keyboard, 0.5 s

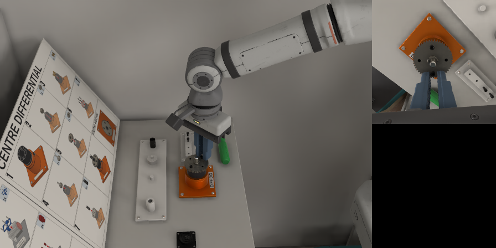R 27 715 729, 0 100 0, -77 0 63, 10. Base. Camera 794, -1 65 76, 100 2 0

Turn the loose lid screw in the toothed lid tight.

> a5 w1 q47 x10
